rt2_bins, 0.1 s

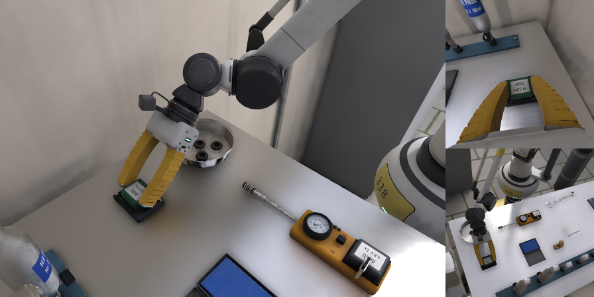R 737 72 32, 52 52 -68, 71 -71 0, 49. Camera 591 448 492, -4 -73 -68, -100 4 2

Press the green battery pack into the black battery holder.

0 128 128 128 128 128 128 77
